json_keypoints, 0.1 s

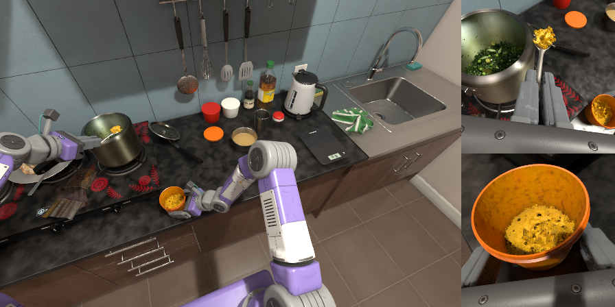R 505 25 844, 48 71 -52, 83 -56 0, 86. L 651 208 1139, 56 -56 -62, -75 -65 -9, 8. Camera 41 -28 1663, 60 -23 -77, -36 -93 0
{"right": {"points": [447.9, -60.6, 905.7, 461.2, 54.2, 843.6, 549.5, -5.2, 843.8]}, "left": {"points": [583.8, 275.1, 1212.7, 640.1, 199.3, 1137.4, 661.1, 217.5, 1139.9]}}

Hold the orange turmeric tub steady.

{"right": {"points": [448.2, -60.8, 905.7, 465.3, 51.5, 843.8, 545.6, -2.4, 843.7]}, "left": {"points": [621.7, 293.2, 1212.0, 690.5, 230.3, 1135.7, 704.5, 244.0, 1139.7]}}
